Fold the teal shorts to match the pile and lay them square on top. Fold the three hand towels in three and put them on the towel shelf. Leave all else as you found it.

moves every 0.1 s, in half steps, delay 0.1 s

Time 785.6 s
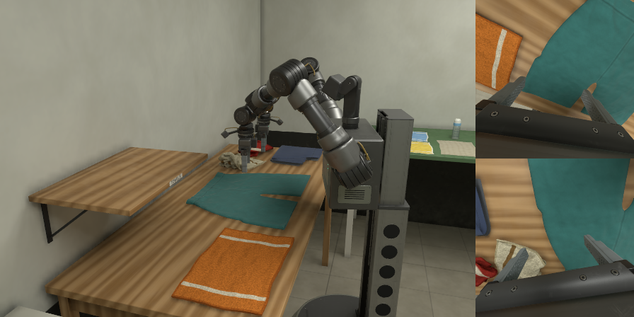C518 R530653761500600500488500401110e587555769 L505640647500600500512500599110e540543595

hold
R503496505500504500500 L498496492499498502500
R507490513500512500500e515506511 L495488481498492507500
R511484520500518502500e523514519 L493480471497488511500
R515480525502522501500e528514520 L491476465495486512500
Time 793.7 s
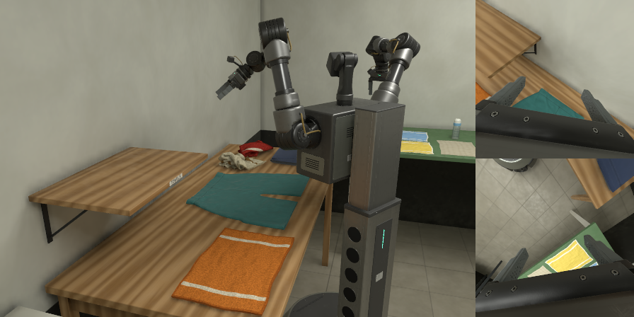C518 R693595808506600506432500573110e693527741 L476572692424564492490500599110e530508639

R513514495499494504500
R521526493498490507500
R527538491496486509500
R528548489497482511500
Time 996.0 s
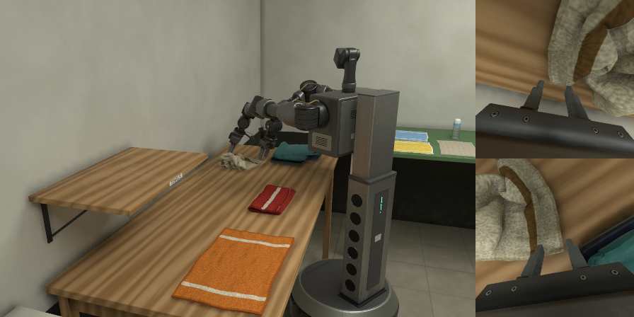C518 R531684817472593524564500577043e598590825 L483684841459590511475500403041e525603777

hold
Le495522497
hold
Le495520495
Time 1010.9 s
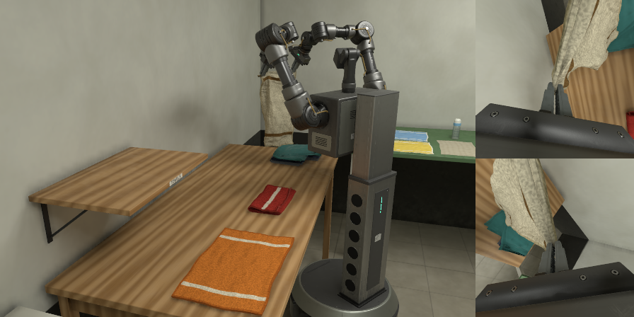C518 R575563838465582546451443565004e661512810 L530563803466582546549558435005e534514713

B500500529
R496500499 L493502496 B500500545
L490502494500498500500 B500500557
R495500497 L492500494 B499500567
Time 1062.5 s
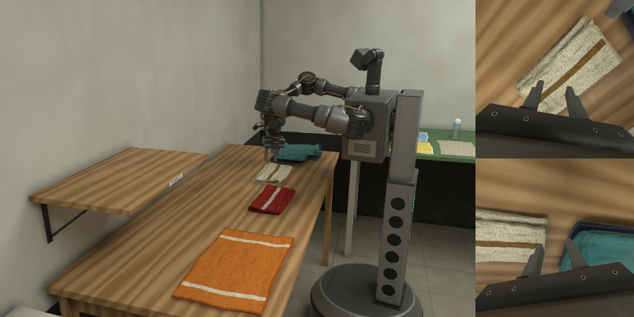C518 R545669803511599510502490599043e592577813 L539669759487598517596508525043e530581694

R519498512497534497500e507492513 L545498540505484495500
R522498515497534495500e510494516 L553498546505484495500
R525498516497534495500e509502518 L555498546505484495500
R524498514499534494500e511498518 L553498544505484495500
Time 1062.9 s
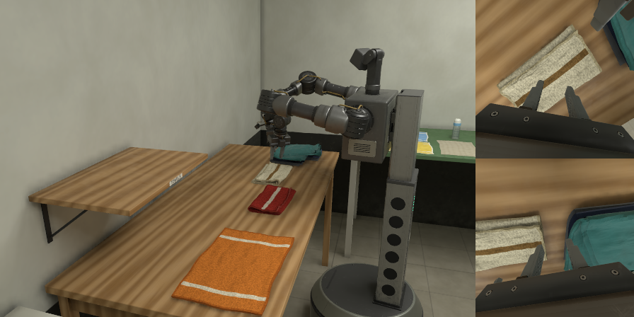C518 R549669806516599505526491596043e594577817 L549668768489598519593503537043e534582702

R522498513499534494500e513492517 L553498544507484494500
R522498513499534494500 L553498546507484494500
R524498513497534495500 L553498546505484495500
R524500513497534495500 L553498546505484495500
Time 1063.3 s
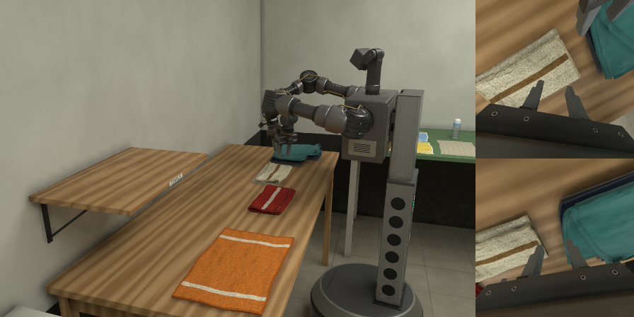C518 R555668809520598498551491586043e596576821 L561668778491597521587498548043e539583711

R522498515497534495500e517498525 L553498546505484495500
R522498513499534494500e515492519 L554498544505484495500
R522496513499534494500e519496524 L554498544505484495500
R523498511499534494500e519504528 L553498544507484494500
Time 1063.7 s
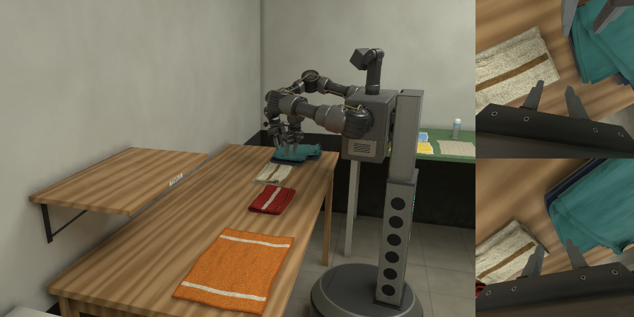C518 R558668811523597492567490573043e600576826 L571668787492597523582493557043e546585720

R521498511497532497500 L550498543507484494500
R513500509497520497500 L532498529
R505500505500508498500
hold
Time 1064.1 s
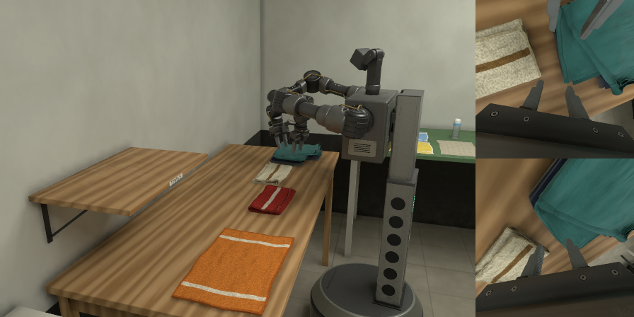C518 R562668813523596487578490562043e602577830 L578668793492596525577490562043e551586726

hold
hold
hold
hold
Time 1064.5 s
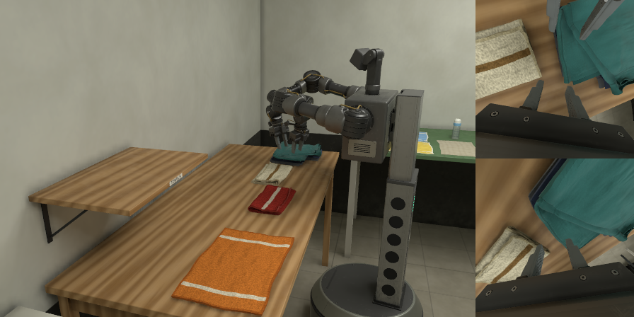C518 R561668813523596488577489562043e602577830 L578668793493596526578489562043e551586725

L500500500
R500498500
hold
hold
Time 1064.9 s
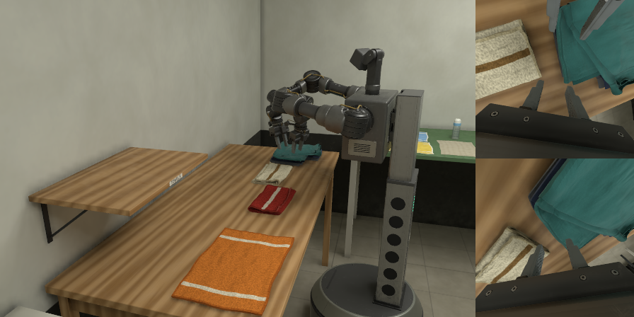C518 R561668813523596488577489562043e603577830 L577668792493596526578489562043e551586725

hold
B500500503
B500500513
B500500528
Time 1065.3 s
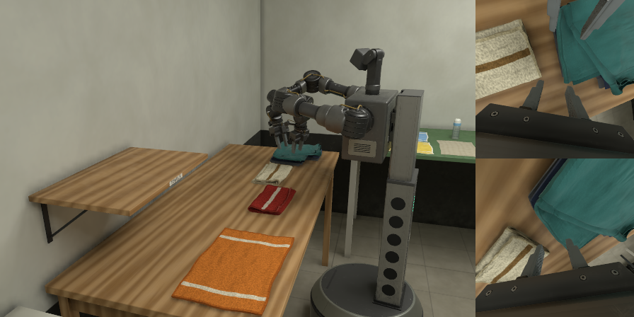C518 R560668812523596488577489563043e601577829 L577668792492596525577490563043e551586724

R497500497 L497500497 B500500542
R497500495 B500500554
R497500495 L497500497500498500500 B500500564
B500500571
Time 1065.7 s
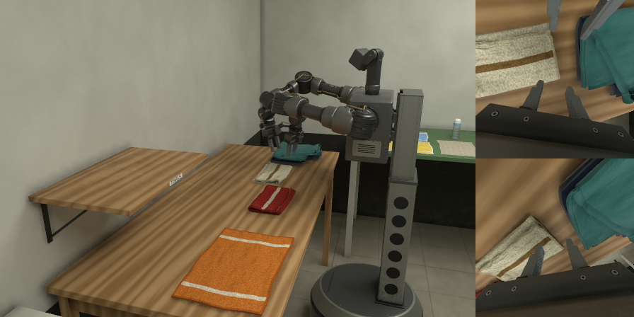C518 R545668796525596491567489574043e584577819 L565668778488596524566490574043e549586708

L501498498 B500500576
B500500578
B500500576
B500500570
